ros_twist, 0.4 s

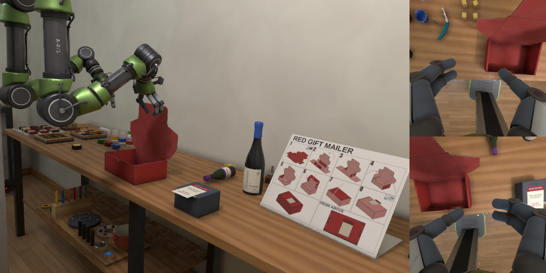R 438 -174 302, 34 1 -94, 3 -100 0, 45, tips 0 -32 129, 12 31 131, -12 31 131. L 429 183 302, 34 1 -94, 2 -100 0, 74, tips 0 46 141, 12 -45 142, -12 -45 142. Base. Camera -256 -1222 463, 67 72 -19, 74 -67 7

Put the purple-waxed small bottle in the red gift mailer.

right_twist: {linear: {x: 0.000, y: 0.000, z: 0.000}, angular: {x: 0.00, y: 0.00, z: 0.00}}
right_gripper: {position: 0.045}
right_thumb: {thumb_x: 0.000, thumb_y: 0.000, thumb_z: 0.000}
right_index: {index_x: 0.000, index_y: 0.000, index_z: 0.000}
right_middle: {middle_x: 0.000, middle_y: 0.000, middle_z: 0.000}
left_twist: {linear: {x: 0.000, y: 0.000, z: 0.000}, angular: {x: 0.00, y: 0.00, z: 0.00}}
left_gripper: {position: 0.126}
left_thumb: {thumb_x: 0.000, thumb_y: 0.035, thumb_z: -0.001}
left_index: {index_x: 0.000, index_y: -0.035, index_z: -0.001}
left_middle: {middle_x: 0.000, middle_y: -0.036, middle_z: -0.001}
cmd_vel: {linear: {x: 0.000, y: 0.000}, angular: {z: 0.000}}
